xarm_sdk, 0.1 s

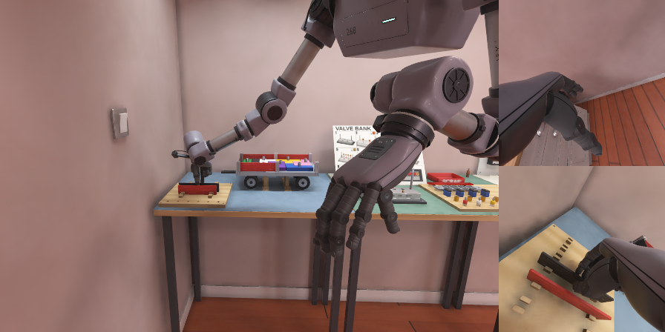R 391 -595 36, 0 0 -100, -40 -92 0, 14, tips 15 32 124, 22 61 126, 5 61 125, -11 40 66, -27 37 59. L 340 301 222, -1 9 -100, -100 4 2, 96, tips 15 12 123, 26 -105 124, 5 -106 125, -16 -106 122, -40 -102 103. Base. Camera 621 597 415, -35 -90 -24, -93 36 0
right.set_servo_cartesian([391.3, -595.1, 36.3, 179.9, 0.1, -23.7])
right.set_gripper_position(120)
right.move_thumb(15.3, 32.4, 124.1)
right.move_index(21.7, 61.0, 125.6)
right.move_middle(5.0, 61.0, 125.2)
right.move_ring(-11.3, 40.5, 65.7)
right.move_little(-27.0, 37.5, 59.2)
left.set_servo_cartesian([340.1, 300.8, 222.2, 179.0, 5.2, -92.5])
left.set_gripper_position(850)
left.move_thumb(15.0, 12.0, 123.1)
left.move_index(25.9, -105.4, 124.4)
left.move_middle(5.0, -106.2, 125.3)
left.move_ring(-16.1, -106.3, 121.7)
left.move_little(-39.7, -102.0, 103.2)
base.move(0.0, 0.0, 0.0)

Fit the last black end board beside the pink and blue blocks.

right.set_servo_cartesian([392.0, -594.6, 35.1, 179.9, 0.0, -23.7])
right.set_gripper_position(121)
right.move_thumb(15.3, 31.8, 124.1)
right.move_index(21.6, 60.8, 125.7)
right.move_middle(5.0, 60.3, 125.2)
right.move_ring(-11.5, 40.7, 65.7)
right.move_little(-27.5, 38.2, 59.1)
left.set_servo_cartesian([340.0, 300.8, 222.2, 179.0, 5.2, -92.5])
base.move(-0.1, -0.1, 0.0)
